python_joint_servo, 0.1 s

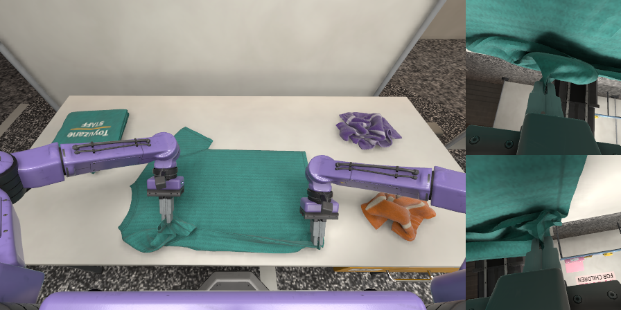R joints 85 57 60 110 -32 -108 82, 269 -251 834, -74 1 -67, -2 -100 1, 5. L joints 87 45 66 101 -22 -115 87, 324 197 870, -73 1 -68, -1 -100 0, 4. Torso joints 768. Base. Head 0 54. Camera 123 0 1474, 58 0 -81, 0 -100 0
right.servo_j([1.485, 0.999, 1.045, 1.912, -0.560, -1.892, 1.430])
right.gripper.move(0.005)
left.servo_j([1.518, 0.794, 1.148, 1.766, -0.380, -2.004, 1.526])
left.gripper.move(0.004)
torso.move(0.768)
base.move(0.000, 0.000, 0.000)
head.move(-0.001, 0.950)

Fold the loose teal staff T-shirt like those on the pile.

right.servo_j([1.458, 0.953, 1.068, 1.823, -0.508, -1.933, 1.405])
right.gripper.move(0.006)
left.servo_j([1.481, 0.699, 1.141, 1.587, -0.332, -2.050, 1.465])
left.gripper.move(0.000)
head.move(-0.003, 0.950)
